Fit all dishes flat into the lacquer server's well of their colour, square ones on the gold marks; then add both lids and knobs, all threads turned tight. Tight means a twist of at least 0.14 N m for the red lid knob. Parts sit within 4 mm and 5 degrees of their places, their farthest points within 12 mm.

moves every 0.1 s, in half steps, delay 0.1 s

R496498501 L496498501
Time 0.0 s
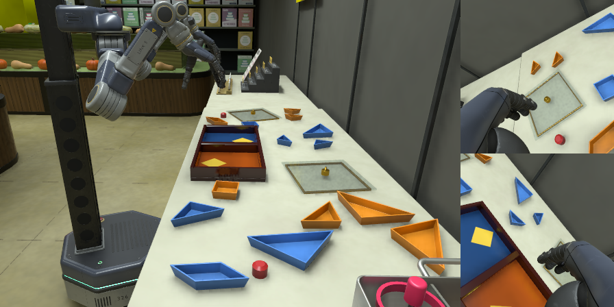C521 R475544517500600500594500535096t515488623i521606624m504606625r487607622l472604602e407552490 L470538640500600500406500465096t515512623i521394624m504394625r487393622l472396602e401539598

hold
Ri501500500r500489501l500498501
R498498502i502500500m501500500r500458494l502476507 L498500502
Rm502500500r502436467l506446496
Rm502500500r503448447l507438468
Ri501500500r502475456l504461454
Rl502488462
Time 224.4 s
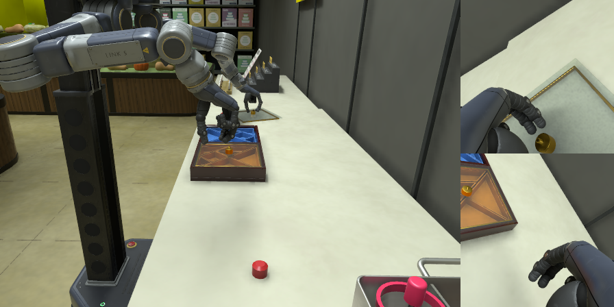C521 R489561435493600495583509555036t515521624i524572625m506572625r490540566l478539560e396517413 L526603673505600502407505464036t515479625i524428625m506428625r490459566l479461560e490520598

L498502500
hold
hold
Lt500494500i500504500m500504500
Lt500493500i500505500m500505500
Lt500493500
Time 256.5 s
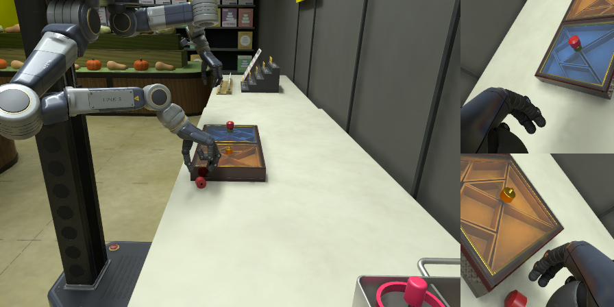C521 R477594469502600493594500534038t515520624i524573626m507574625r490540566l479539560e386543418 L474561627493600505420492559039t515480624i524427625m506426625r490460566l478461559e474489574

R498502500
R498514500
R498528498500502500500
R498534498
R498534498e502500500
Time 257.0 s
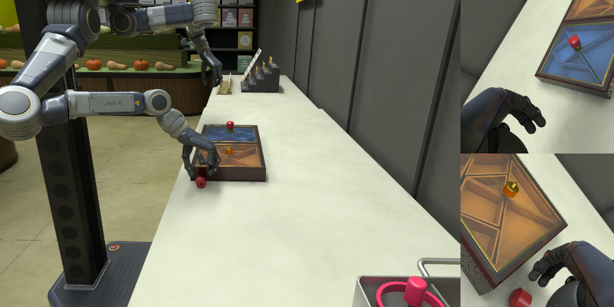C521 R477599468502600493594500534038t515520624i524573626m507574625r490540566l479539560e386544419 L474561627493600505420492559039t515480624i524427625m506426625r490460566l478461559e474489574

R498530500e509492493
R498522500e509492493
R498514500e506498497
R498506500e502502500
R498502500e502502502
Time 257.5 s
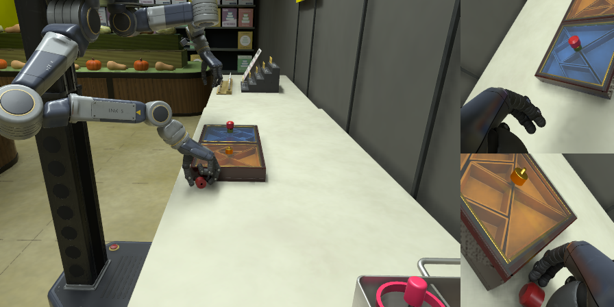C521 R477605468502600493594500534038t515520624i524573626m507574625r490540566l479539560e387543419 L474561627493600505420492559039t515480624i524427625m506426625r490460566l478461559e474488574

Re502500500
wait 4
R498500500
R498500498
hold
hold
hold
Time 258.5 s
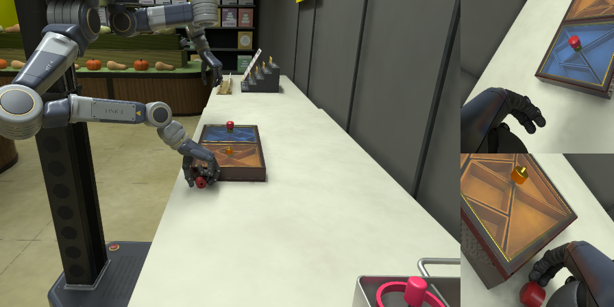C521 R476606468502600493594500534038t515520624i524573626m507574625r490540566l479539560e387543418 L474561627493600505420492559039t515480624i524427625m506426625r490460566l478461559e474488574

Rt500506500i500494500m500495500
hold
Ri500494500
Rt500504500i500494500m500495500
Rt500499500i500499500m500495500
Rm500495500
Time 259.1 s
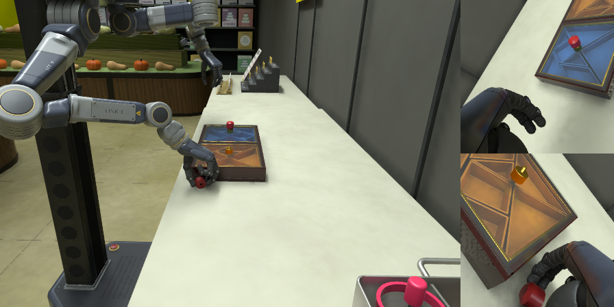C521 R476606468502600493594500534027t515525625i524567626m507567625r490540566l479539560e387543418 L474561627493600505420492559039t515480624i524427625m506426625r490460566l478461559e474488574

Rt500505499i499496499m500499500r500500499
Rt501515497i499492498m499497499r500500497l500500498
Rt501522494i499489497m499494497l501500497
Rt502522494i499488497m499492497r500500497
Rr500500497l501501497
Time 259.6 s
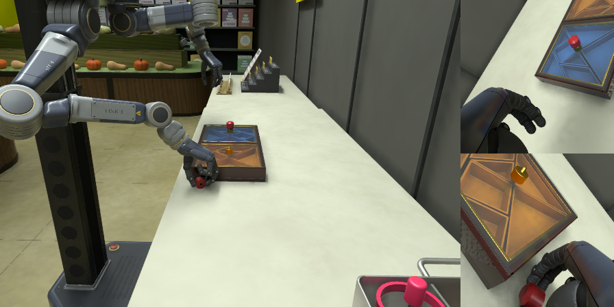C521 R476606468502600493594500534024t514526624i524565626m506566625r490540564l479539558e387543418 L474561627493600505420492559039t515480624i524427625m506426625r490460566l478461559e474489574

Rm500491497r500500497
Rr500500497l500500498
Rr500500497l500500498
hold
Rr500501497l500501498
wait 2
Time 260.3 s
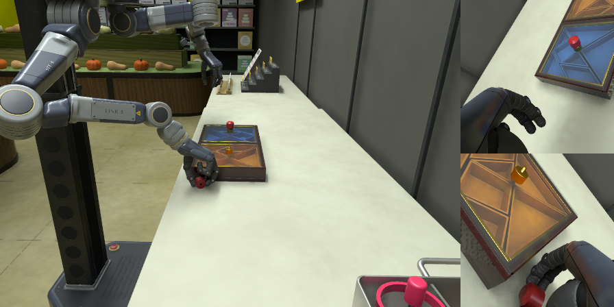C521 R476606468502600493594500534024t514526624i525565626m506565625r491541558l479540553e387543418 L474561627493600505420492559039t515480624i524427625m506426625r490460566l478461559e474489574

R498496500t503521494r499501499l500501499
R498490500
R500484500
R500478500504502499500t504521494i497488496m500492497r500501499l500501499
R506476497510504501500
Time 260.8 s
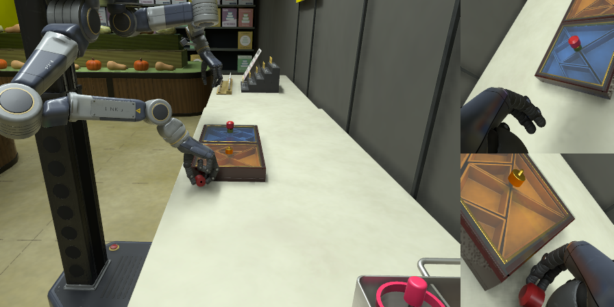C521 R477603468502600494594500534024t515526624i525565626m506565625r490542557l478541552e387542418 L474561627493600505420492559039t515480624i524427625m506426625r490460566l478461559e474489574

R515476492519508503500
R520480487527510504500
R526482486533512503500
R530488484537514505500
R532492481539516505500
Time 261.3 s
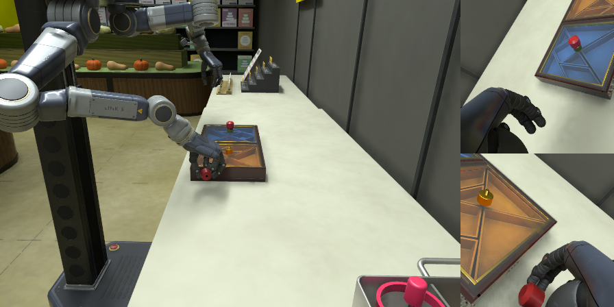C521 R482598466499598517597496524024t516526625i523565626m507565625r490542556l478542551e389537414 L474561627493600505420492559039t515480624i524427625m506426625r490460566l478461559e474489574

R532496481541516504500
R530500484541516504500
R530504486541516504500
R530508486541516504500
R528510486539516505500t501522493m499493497r500501500
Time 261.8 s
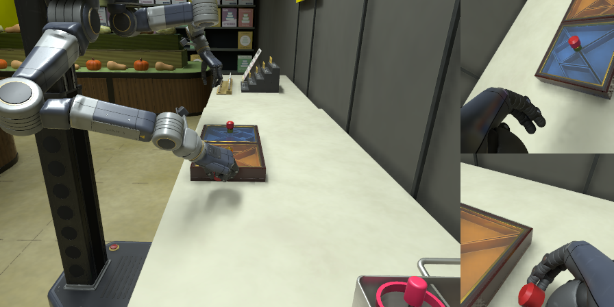C521 R492598462501585553600495507024t516526625i523565626m507565625r490542556l478542551e391539415 L474561627493600505420492559039t515480624i524427625m506426625r490460566l478461559e474488574

R526514486537514505500
R527516488535514505500
R525520488531514504500
R517520492525510503500
R510516497516506502500
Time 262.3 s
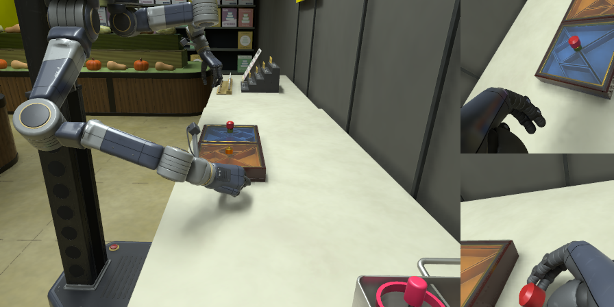C521 R500602459506562578600499493024t514527624i523565626m506565625r490543556l478542551e395551425 L474561627493600505420492559039t515480624i524427625m506426625r490460566l478461559e474488574

R506514497508504501500
R502514498
R498512500
R498506502500500500500
R498504500
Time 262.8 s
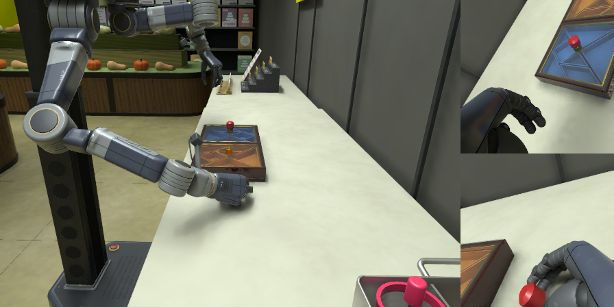C521 R501606458508558581600500491024t514527624i523565626m506565625r490543556l478542551e398555428 L474561627493600505420492559039t515480624i524427625m506426625r490460566l478461559e474488574

hold
hold
Rt502516496i499491498m500494498
Rt501505499i500497499m500498499
Rt500499500i500501500m500501500
Rt500498500i500502500m500502500
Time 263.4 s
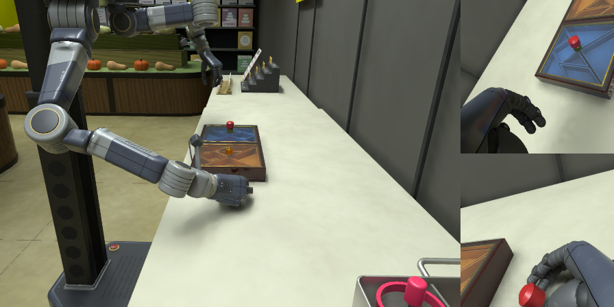C521 R501606458508558581600500491025t515525625i524566626m506565625r490543556l478542551e398555429 L474561627493600505420492559039t515480624i524427625m506426625r490460566l478461559e474488574

Rt500497500i500503500m500504500
Rt500497500i500504500m500505500
Rt500495500i500507500m500508501r500498503l501498502
Rt500497500r500497504l500499503
Rt501498500r500498506l501498507
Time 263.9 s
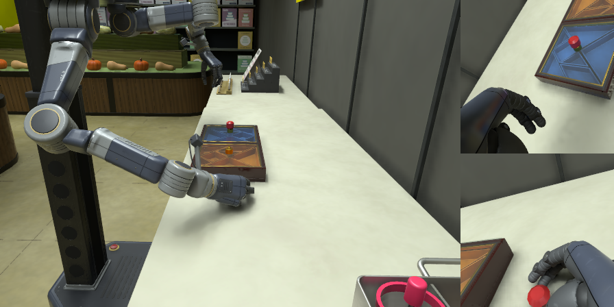C521 R501606458508558581600500491037t514521625i524572626m506572625r490542558l479541552e398555429 L474561627493600505420492559039t515480624i524427625m506426625r490460566l478461559e474488574

Rm500503500
Rr500500503l500499505
Rm500499500r500500502l500499506
Rm500498500r500500502l500500506
Rr500500502l500500505
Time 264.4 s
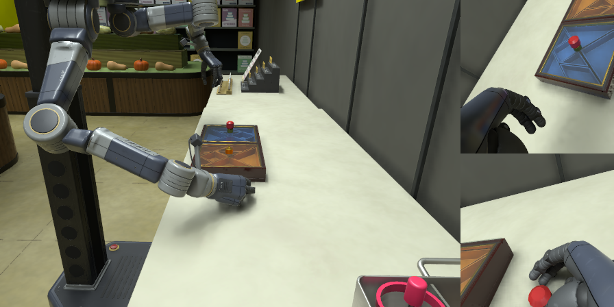C521 R501606458508558581600500490040t515520625i524574626m506575626r490540564l479539560e398555429 L474561627493600505420492559039t515480624i524427625m506426625r490460566l478461559e474488574

Rr500500502
Rl500500502
Rl499501501
R498498502
R498494502l499501500
R500488500498500500500l500500498e500488488
R498482500492500501500l501499498
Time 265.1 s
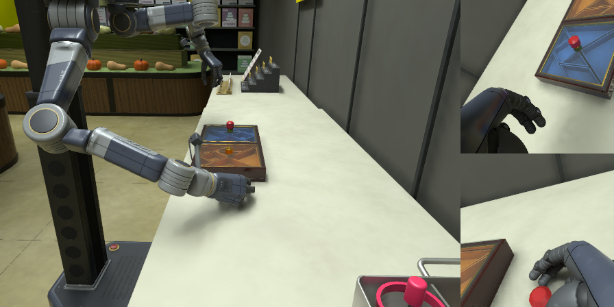C521 R501605458508558581600500490040t515519625i524574626m506574625r490540566l478539563e397555429 L474561627493600505420491559039t515480624i524427625m506426625r490460566l478461559e474489574

R496478503484500502500l501499497
R498476502476502503500l500500498
R498476502468502504500
R497476505464502503500
R497478505462502503500
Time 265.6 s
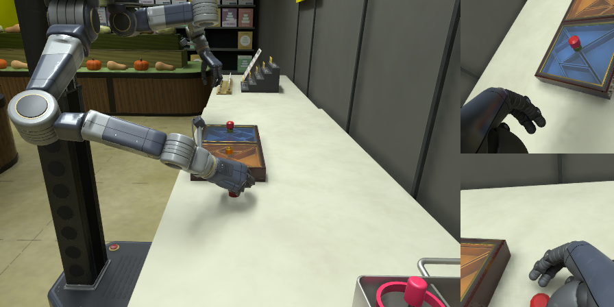C521 R501600458506575566599501489040t515519625i524574626m506574625r490540566l478539560e396546420 L474561627493600505420492559039t515480624i524427625m506426625r490460566l478461559e474488574

R499482504462502505500
R499484506462502505500
R497486508462504505500
R499488506460504504500
R500492502460504504500
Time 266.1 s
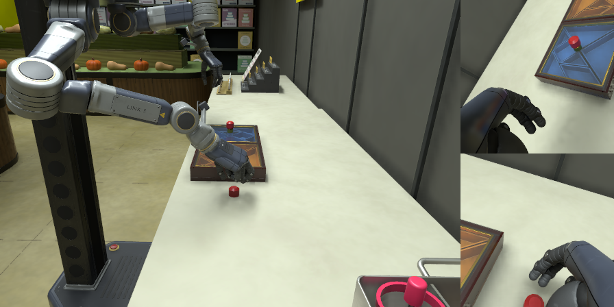C521 R500597458503594535599501487040t515519625i524574626m506574625r490540566l478539560e403529409 L474561627493600505420491559039t515480624i524427625m506426625r490460566l478461559e474488574

R498494502462504503500
R499496504464502503500
R500496502470502502500
R500498502478502503500e531498506
R498498502
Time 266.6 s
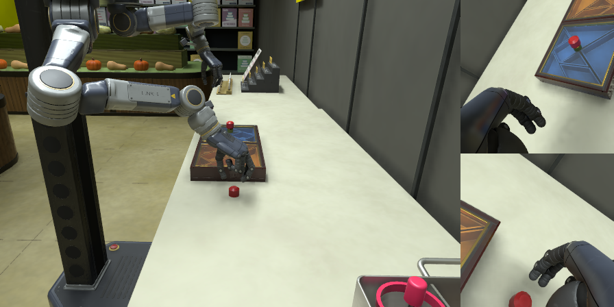C521 R500596458501600503599500484040t515519625i524574626m506574625r490540566l478539560e411533412 L474561627493600505420492559039t515480624i524427625m506426625r490460566l478461559e474488574

R498498500496500501500
hold
hold
R496514499
R498530498
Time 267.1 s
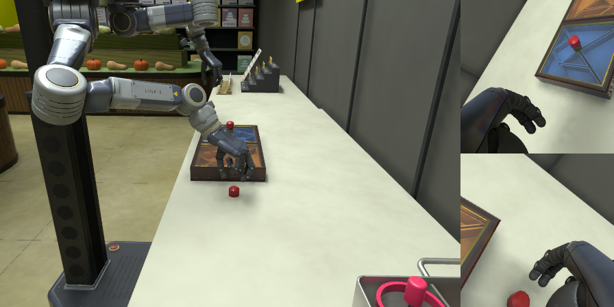C521 R500596458500600500599500483040t515519625i524574626m506574625r490540566l478539560e413532413 L474561627493600505420492559039t515480624i524427625m506426625r490460566l478461559e474488574

R498534498
R498532498
R498526498
R498520500
R498512500
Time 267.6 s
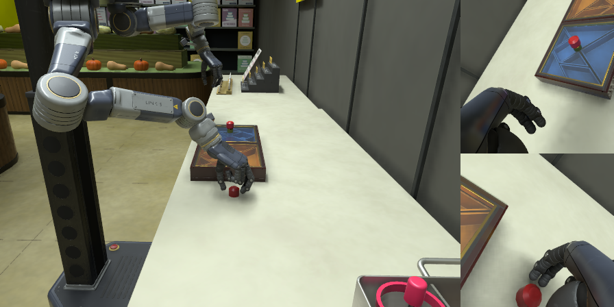C521 R500605457500600500599500483040t515519625i524574626m506574625r490540566l478539560e412536415 L474561627493600505420492559039t515480624i524427625m506426625r490460566l478461559e474488574

R498506500e506498499
hold
hold
hold
Rt500505500i500493500m500495500
hold
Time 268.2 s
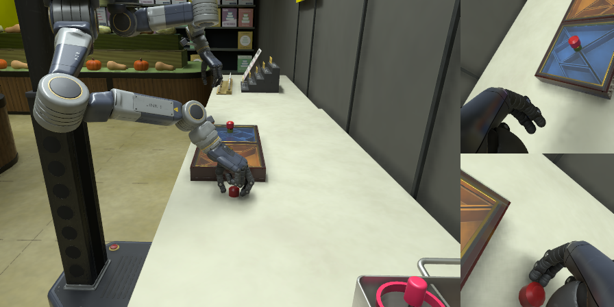C521 R500606457500600500599500483040t515520625i524574626m506574625r490540566l478539560e412537415 L474561627493600505420492559039t515480624i524427625m506426625r490460566l478461559e474488574

Rt500505500i500493500m500495500
Rt500505500i500493500m500494500
Rt500504500i500493500m500495500
Rt499500500m500494500
Rt500504499i500496499m500498499
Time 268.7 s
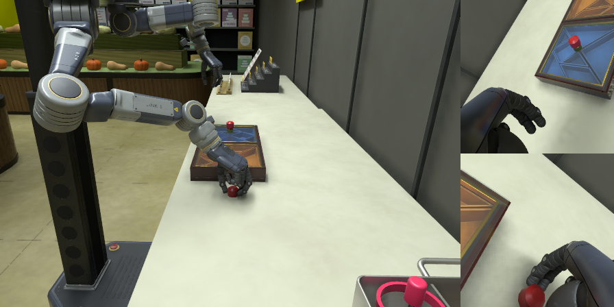C521 R500606457500600500599500483025t515525625i524564626m506566626r490540566l478539560e412537415 L474561627493600505420492559039t515480624i524427625m506426625r490460566l478461559e474488574

Rt501511497i499494498m500497498r500500498l501500498
Rt502519495i499492497m500495497r500500497l501500497
Rt502520495i498491497m500493497
Ri498490497r500500497l501500497
Rm499492497r500500497
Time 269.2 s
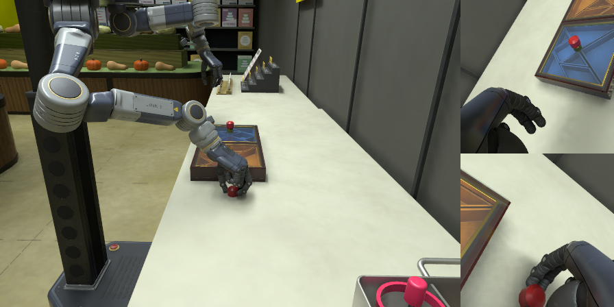C521 R500606457500600500599500483023t515526624i524563626m507565625r490540563l479539557e412537415 L474561627493600505420492559039t515480624i524427625m506426625r490460566l478461559e474488574

Rl501500498
Rr500500497l500500498
hold
Rr500500497l500500498
hold
Rm500493498r499501498l500501498
R498490500
